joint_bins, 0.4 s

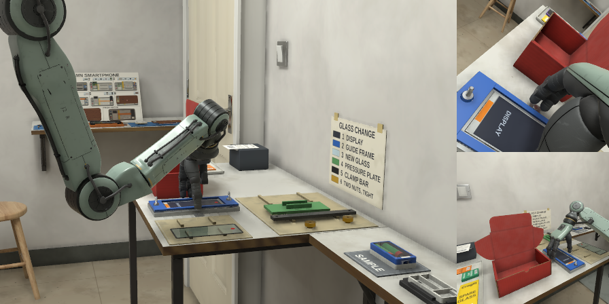R joints -17 11 112 37 -107 -57, 468 244 873, 0 0 -100, 1 100 0, 105, tips 19 -6 149, 31 118 150, 8 118 150, -13 49 79. Torso joints 627. Camera 92 -1307 1288, 29 94 -18, 96 -29 1

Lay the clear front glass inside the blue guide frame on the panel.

128 134 137 131 116 138 231 128 128 128 128 128 128 128 128 128 128 128 128 128
